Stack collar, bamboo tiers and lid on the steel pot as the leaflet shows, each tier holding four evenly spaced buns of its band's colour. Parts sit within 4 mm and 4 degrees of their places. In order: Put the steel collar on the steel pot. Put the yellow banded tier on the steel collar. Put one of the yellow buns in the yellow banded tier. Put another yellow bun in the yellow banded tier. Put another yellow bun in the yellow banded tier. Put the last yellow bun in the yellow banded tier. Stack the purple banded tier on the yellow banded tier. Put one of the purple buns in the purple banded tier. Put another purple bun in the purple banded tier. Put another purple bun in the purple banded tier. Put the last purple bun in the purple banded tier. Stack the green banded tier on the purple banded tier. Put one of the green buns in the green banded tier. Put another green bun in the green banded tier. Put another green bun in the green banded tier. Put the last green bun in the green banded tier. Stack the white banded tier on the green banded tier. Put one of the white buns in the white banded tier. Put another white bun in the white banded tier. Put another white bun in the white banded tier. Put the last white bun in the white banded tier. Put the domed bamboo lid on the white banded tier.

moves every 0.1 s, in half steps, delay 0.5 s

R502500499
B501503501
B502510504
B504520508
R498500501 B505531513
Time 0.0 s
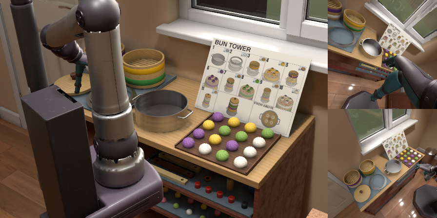C531 R435685597500600500578500563096t515488623i521606624m504606625r487607622l472604602e461594512

B507540517
B509548520
B510555523
B510561525
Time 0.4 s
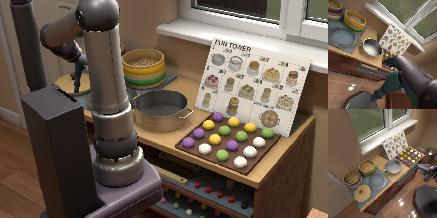C531 R433684599500600500577500563096t515488623i521606624m504606625r487607622l472604602e460594514

B511565527
B511567528
B511568528
B511567527
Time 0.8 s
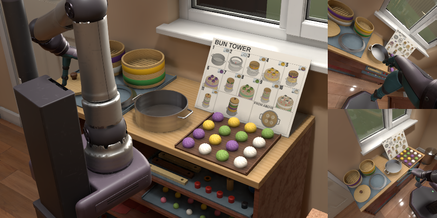C531 R419684614500600500574500567096t515488623i521606624m504606625r487607622l472604602e452594529

B511564527
B510560526
B509555523
B509549520
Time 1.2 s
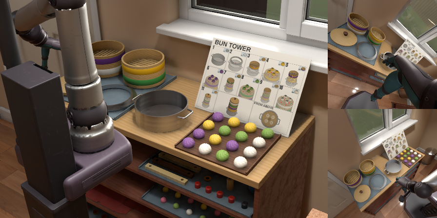C531 R395685636500600500568500573096t515488623i521606624m504606625r487607622l472604602e436594553

B508541517
B506531513
B504521509
B502511505
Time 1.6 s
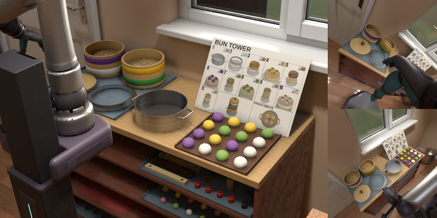C531 R371685655500600500562500578096t515488623i521606624m504606625r487607622l472604602e417594575

hold
hold
hold
hold
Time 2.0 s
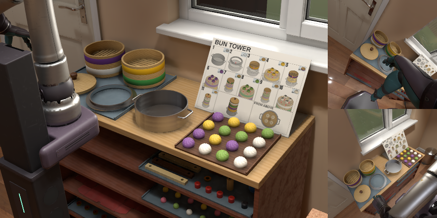C531 R356685666500600500559500581096t515488623i521606624m504606625r487607622l472604602e405594589

hold
hold
hold
hold
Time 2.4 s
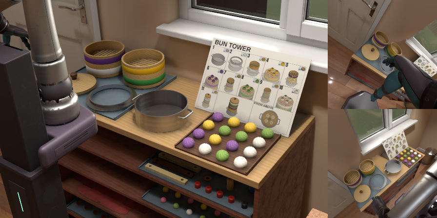C531 R355684666500600500558500581096t515488623i521606624m504606625r487607622l472604602e403594591

E493500
E474500
E456499
E451499
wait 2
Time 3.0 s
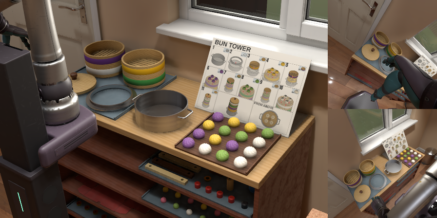C531 R354685666500600500558500581096t515488623i521606624m504606625r487607622l472604602e402594592

hold
hold
hold
hold
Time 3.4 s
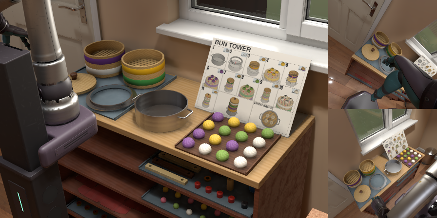C531 R354685667500600500558500581096t515488623i521606624m504606625r487607622l472604602e402594592

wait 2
R502500499
R504504500496498500500
R510510501490494499500
R514516504486492499500
R516520504481490499500
R519526505478486501500
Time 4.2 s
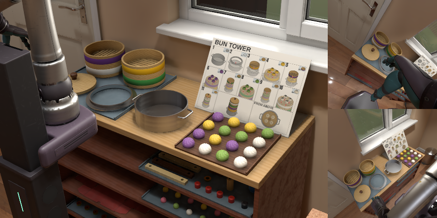C531 R354685667500600500558500581096t515488623i521606624m504606625r487607622l472604602e402594592

R525528507474482503500
R528530509471480505500
R529530511470478508500
R530530515472476512500e501502522
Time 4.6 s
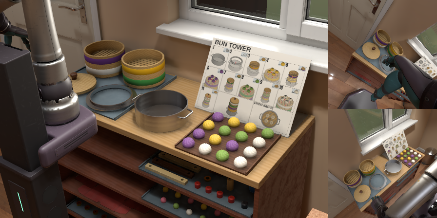C531 R356687667501600494556504583096t515488623i521606624m504606625r487607622l472604602e402594592

R534530519474472515500e505502525
R538528526478470517500e508502526
R541524532481468520500e508502526
R546522536488468523500e511502526
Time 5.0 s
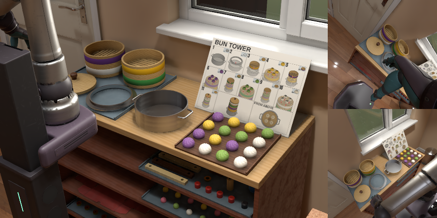C531 R360691668501598478547519586096t515488623i521606624m504606625r487607622l472604602e401594594

R552518542493468525500e514502524
R559516547501470525500e518504524
R567512552507472524500
R574510557515474522500
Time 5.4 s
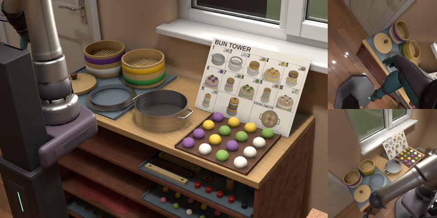C531 R364696670498594465533534588096t515488623i521606624m504606625r487607622l472604602e402595598

R582506559520476519500
R591504558526478513500
R599504556527480507500
R603502551529484502500
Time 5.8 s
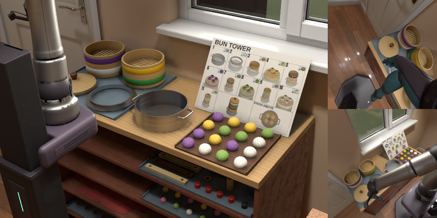C531 R373700678491591458508542590096t515488623i521606624m504606625r487607622l472604602e404595602

R608502546530488499500
R609500541529492495500
R607500533528494493500
R603498526525496490500
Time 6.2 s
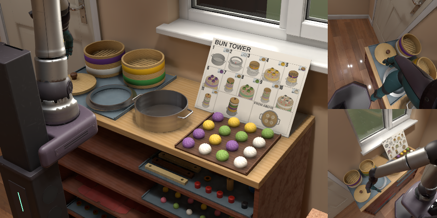C531 R387701689487594467491532594096t515488623i521606624m504606625r487607622l472604602e408596606

R596498519521498488500
R589498514518500487500
R574498508516500488500
R560500504513500490500
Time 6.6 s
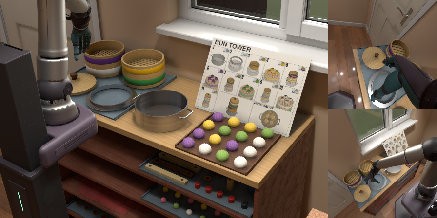C531 R405702698489598483485516598096t515488623i521606624m504606625r487607622l472604602e413597608

R547500501509500492500
R530498499
R515498498
hold
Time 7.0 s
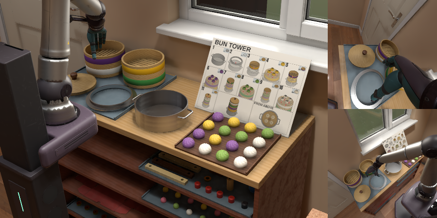C531 R422702702496600495484505599096t515488623i521606624m504606625r487607622l472604602e417597608

hold
hold
hold
hold
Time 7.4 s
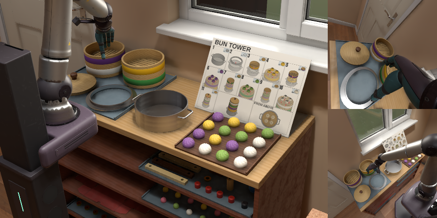C531 R429702703500600500484500599096t515488623i521606624m504606625r487607622l472604602e420598608

R500496496
R500496493
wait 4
R501504497
R499514498e500514500
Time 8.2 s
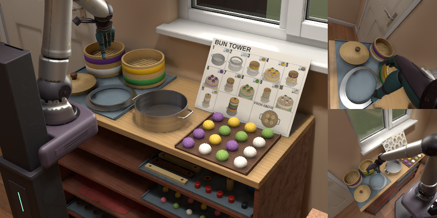C531 R430702703500600500484500599096t515488623i521606624m504606625r487607622l472604602e420598607

R499528498e500530500
R499542498e499544498
R501552497e501552502
R501564497e506556506
R501562497e505556504
R501556497e503554501
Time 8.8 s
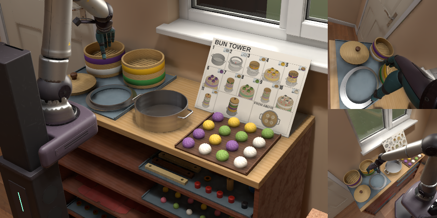C531 R430703703500600500484500599096t515488623i521606624m504606625r487607622l472604602e420598607

R501550497e499552498
R501550497e499552498
R501552497e500554500
R501554497e500554500
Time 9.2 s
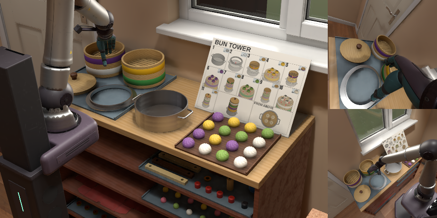C531 R430711703500600500484500599096t515488623i521606624m504606625r487607622l472604602e420606608

R501554497e500554500
R501552497e500554500
R499550498e499554498
R499552498e499554498
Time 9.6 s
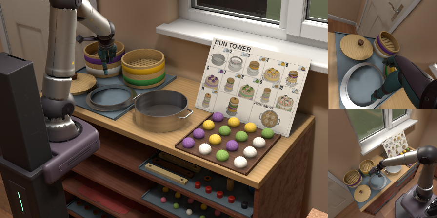C531 R430721703500600500484500599096t515488623i521606624m504606625r487607622l472604602e421615608

R499552498e499554498
R501552497e499554498
R501552497e499554498
R501550497e498554497
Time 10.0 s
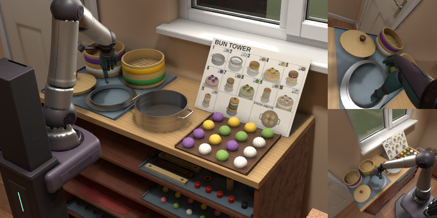C531 R430730703500600500484500599096t515488623i521606624m504606625r487607622l472604602e421625608

R501542497e493552492
R501530497e493540492
hold
hold
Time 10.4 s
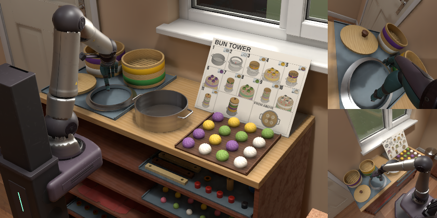C531 R430740703500600500484500599096t515488623i521606624m504606625r487607622l472604602e421634608

hold
hold
Rt500499500i500501500
Rt500494498i500507497m500504498r500502499
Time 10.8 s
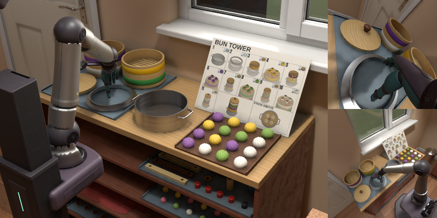C531 R430747703500600500484500599096t515488623i521606624m504606625r487607622l472604602e420643607

Rt499486493i500515492m500512493r500508496l500504497
Rt500481488i500522485m500515490r500516490l499511492
Rt500482487m500516488r500518487l499515488
Rt500489490i500511489r500512491l498515486
Rt500495494i500505494m500509493r500507494
Rr500505495
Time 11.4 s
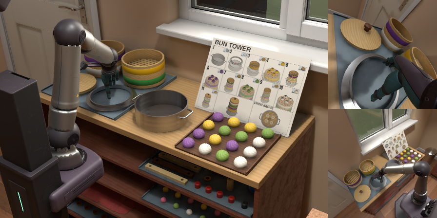C531 R430748703500600500484500599096t515487623i521606624m504607625r487607621l472604602e420644607

Rr500504496l499504496
R501504497t500504504i500495504m500495504r500496503l500501500
R500516496502500499500r500496504
R500530496t500505504i500496504m500495504r500496504
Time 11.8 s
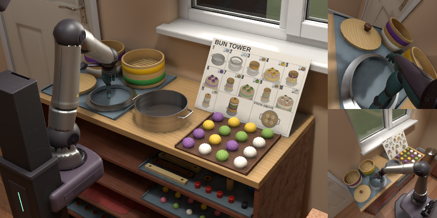C531 R430748703500600500484500599096t515465609i521627610m504625612r487625609l471618591e420644607

R500544496t500502501i500500501m500499500r500498502
R501548497t500508505i500497502m500498501
R501544497t500501501i500499501m500500501
R501530497t500505503i500495503m500498502
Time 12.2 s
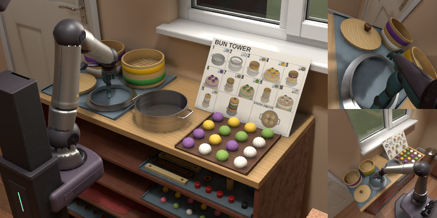C531 R430748703500600500484500599096t515465607i521629608m504629610r487629606l470621588e420644607

R501516497t500496498i500500501m500500501
Rt500498499
Ri500501499m500501499
Ri500500499
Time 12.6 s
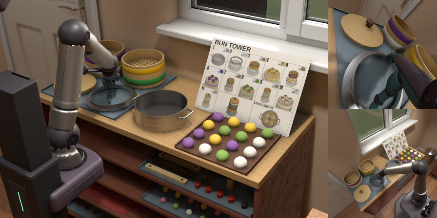C531 R430755702500600500484500599096t515470612i521625612m504624613r487625610l471620589e424645610

hold
R499498498t500497497i500506495m500505495r500505495l499504496
Rt500493494i500507494m500506494r500507494l499505494
R499496498
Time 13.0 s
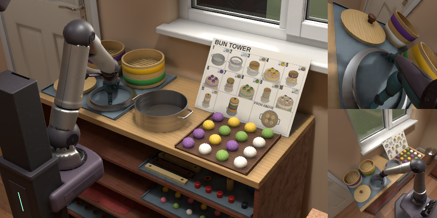C531 R430759702500600500484500599096t515471613i521623613m504624615r487624610l471620589e426647612

Rm500503498
Rt501496496
Rt500495495
Rt501494495m500502499r500504497
Rt501494495m500503499
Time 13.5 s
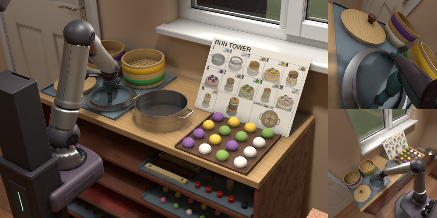C531 R430759702500600500484500599096t515467610i521627609m504628610r487628606l470624585e427647612

Rt501493494
Rt501493493r499505496
Rt501492493m500503498
Rt502492493m500504498r499506496
Rt502491492
hold
Rt502490491r498507495
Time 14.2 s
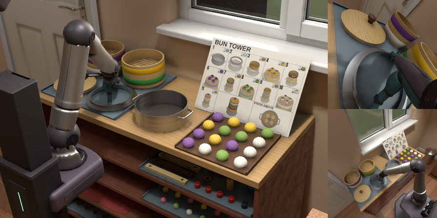C531 R430759702500600500484500599096t514467609i521629607m504629609r488629606l470623586e426646612

R501496497t502489491m500504497
Rt502489490
R501492497t503488490m500505497r498508494
R499486498t503488489
R499472498t503487489r498509494
R501458497t503487488m500506497
R498436497t503486487r497509493
R496418493i500501500r497510493
R502408483t503485486r497510492
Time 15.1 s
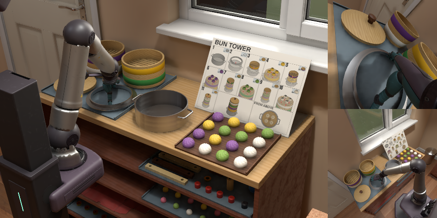C531 R430758702500600500484500599096t514467608i521629607m504629609r488629606l470623585e426646612

R520412470r497511492
R548428456t503484485m500507496
R573446442t504484484r497511491
R594466430i501502499r496512491
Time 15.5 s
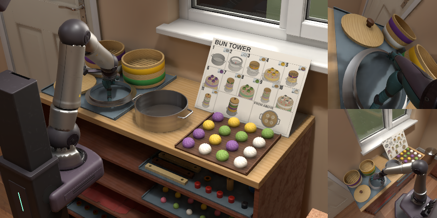C531 R430753702500600500484500599096t515467608i521629607m504629609r488629606l470624585e422645609

R607478422t504483484r496512490
R617490419t503483483m500508496r496513490
R620496419t503482482i501502498m500508495
R620500419r496513489
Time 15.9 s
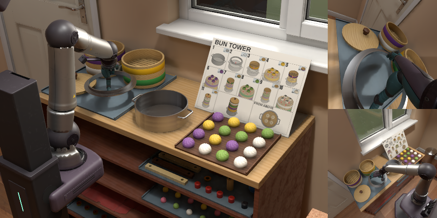C531 R432738698500600501484500599096t515467608i521629608m504629609r488629606l470624585e415642600

R620502419r496514489
R618504420t504481481i501502498r496514488
R614506425m500508495
R600506433m500509495r495515488
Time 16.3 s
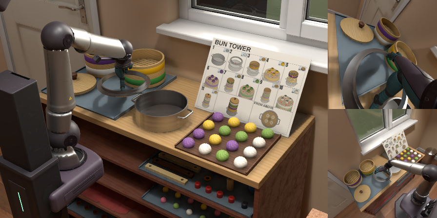C531 R449734686500600501484499599096t515467608i521629608m504629609r488629606l470624585e413641595

R582504446
R552502463t504480480r495515487
R526500481i501502499r495515487
Rt505480479r495516487
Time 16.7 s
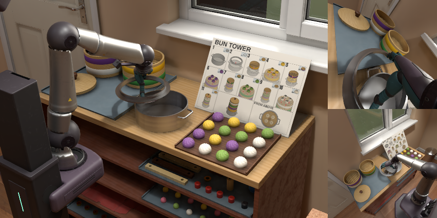C531 R470735673500600501484499599096t515467608i521629607m504629609r488629606l470624585e418642596

Rt505479479r495516486
hold
Rt505479478r494517486
R497504499m501509494r494517485
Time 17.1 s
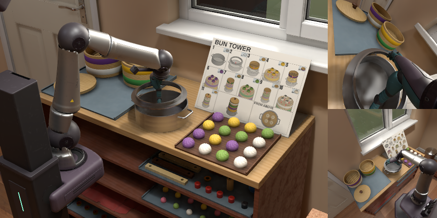C531 R485736663500600501484499599096t515467609i521630607m504630609r488629606l470624585e425643597

R497518499499500503500
R497530499
R499536498
R499532498r494518484
R499524498
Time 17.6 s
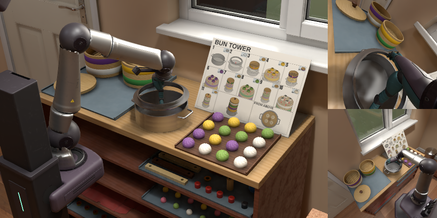C531 R486736663500600500484500599096t515467609i521630607m504630609r488629606l470624585e426644597

R499514498r493518484
R499506498t506478477m500510494r493518483
hold
Rr493519483
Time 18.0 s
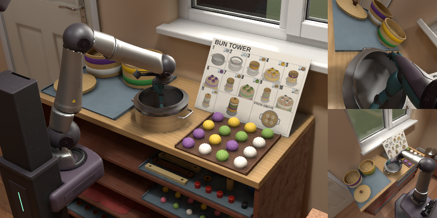C531 R486741663499600500484500599096t515467609i521630607m504630608r488629605l470624585e428644598

hold
Rr493519482
Rt507478477
hold
R499500498r493520482
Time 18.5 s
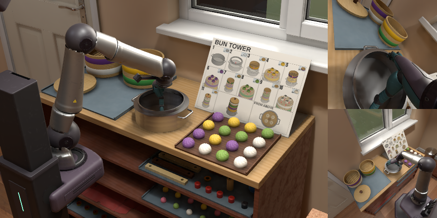C531 R486744663499600500484500599096t515467609i521630607m504630608r488629605l470624585e430645599

Rm501510494r492520481
hold
Ri500502500
hold
Rt508478477r492520480
Rr492521480
Rt505487489i501494504m501501501r495509494l501496505
Rt501497500m500497504r498500502
Rt500500501i500494504m500495504r499497503
R499500498t500501502m500494504r500496504
Rt500503502i499497502m500497501
Rt500512506i500492504m500495501
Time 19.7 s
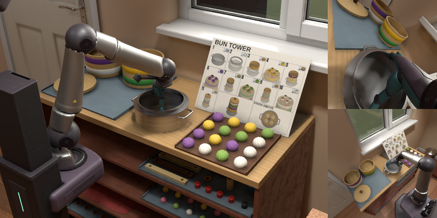C531 R486744663499600500484500599096t515468609i521630608m504630608r488630605l470624585e430645599

R499494498t500521510i500487506m500493502r500499500
R499484498t500499500i500502499m500501500r500499500
R498470501t500498499i500503499m500501500
R493454520t500488494i500509496m500504500
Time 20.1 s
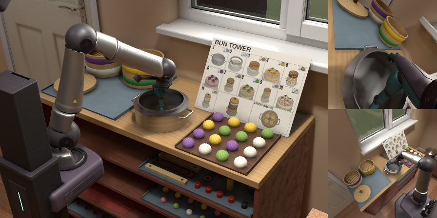C531 R486744663499600500484500599096t515468611i521624612m504625613r487626609l471620589e430645599

R485444546i500504498
R477444580
R469452606
R465462624
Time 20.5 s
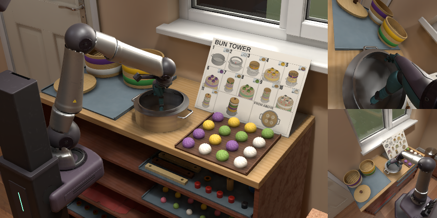C531 R486743663499600500484500599096t515479617i521618616m504622614r488624610l471620589e430645599

R465472631
R465478636
R463480637502500499500
R463484637
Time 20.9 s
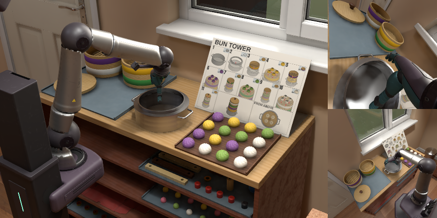C531 R483734672499600500484500599096t515470613i521623613m504624614r488624610l471620589e427644599

R463486637
R463488637
R463488637501500497500
R465488636
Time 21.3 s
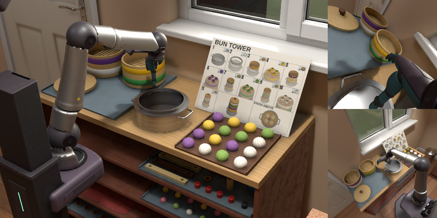C531 R477729694499600499484500599096t515470613i521623613m504624614r488624610l471620589e430646606

R465490631
R470492616
R474492596
R484494560
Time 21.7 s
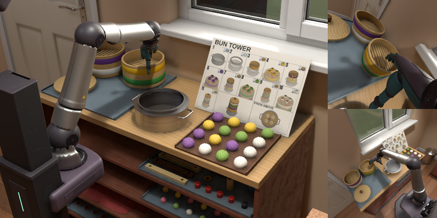C531 R472727715499600499484500599096t515470613i521623613m504624614r488624610l471620589e434651618

hold
hold
hold
R501498497
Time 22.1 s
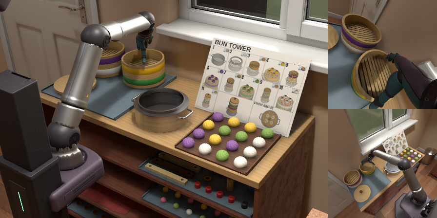C531 R466726740500600499484501599096t515470613i521623613m504624614r488624610l471620589e435659633

hold
hold
hold
R501496497
R502496496
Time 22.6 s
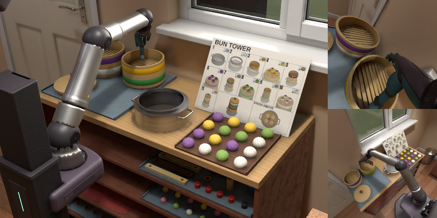C531 R464725746500600500484500599096t515470613i521623613m504624614r488624610l471620589e435663639

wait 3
R501512495
R503528494
R503548494
R502560496
